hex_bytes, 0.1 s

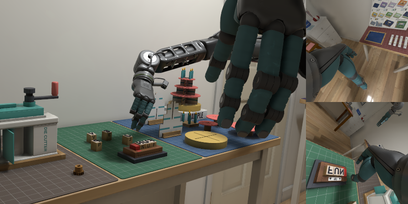R -30 263 1017, -29 92 -26, 26 -19 -95, 27, tips 15 18 124, 16 76 126, 6 44 74, -10 40 66. L 74 52 361, -24 95 21, -2 -22 97, 96, tips 15 12 123, 21 -106 124, 4 -106 125, -13 -107 122. Base. Camera 362, 1 18 98, 100 -7 0

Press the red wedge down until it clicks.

7F67FF80A7E18C7912B80800800800800800800800800800800800800800800800800800800000800800800800800800800800800800800800800800800
